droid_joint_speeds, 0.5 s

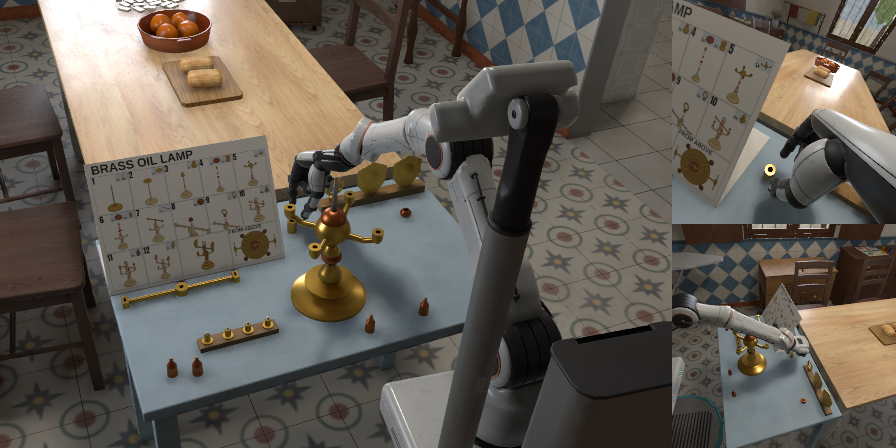R joints -6 45 79 39 32 -49, 802 192 831, -8 30 -95, 97 26 0, 24, tips 22 35 177, 22 97 178, 9 62 105, -14 57 94, -31 56 84. Torso joints 462. Camera -686 578 1975, 75 -24 -62, -27 -96 5

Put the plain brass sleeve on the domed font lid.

[-0.04, 0.13, -0.02, 0.18, -0.11, -0.12, 0.83, 0.000, 0.000, 0.000, 0.000, 0.000, 0.000, 0.000, 0.000, 0.000, 0.000, 0.000, 0.000, 0.000, 0.000, 0.000, 0.000]
